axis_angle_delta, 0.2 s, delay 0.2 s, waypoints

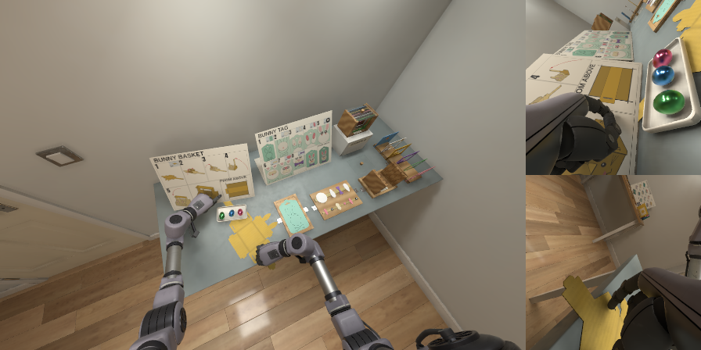R 305 -43 17, 42 24 -88, -36 93 8, 38, tips 15 10 124, 24 82 125, 5 44 75, -11 40 66, -27 37 59. L 595 156 42, 47 -4 -88, -42 87 -26, 0, tips 32 -78 95, 26 -110 121, 5 -40 64, -11 -37 59, -27 -36 54. Base. Camera 224 -18 879, 47 -13 -87, -27 -96 0

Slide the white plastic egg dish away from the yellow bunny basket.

right position: -0.2 -0.1 0.0; rotation: -0.97 0.23 -0.05 0.6; gripper: 2.0; thumb: 0.2 1.4 -0.1; index: -0.1 -0.7 0.0; middle: 0.0 0.0 0.0; ring: 0.0 0.0 0.0; little: 0.0 0.0 0.0
left position: -0.4 0.1 0.2; rotation: 0.34 0.41 0.84 0.9; thumb: 0.1 0.0 0.0; index: 0.0 0.1 0.1; middle: 0.0 0.0 0.1; ring: 0.0 0.0 0.0; little: 0.0 0.0 0.1
base: 0.0 0.0 0.0
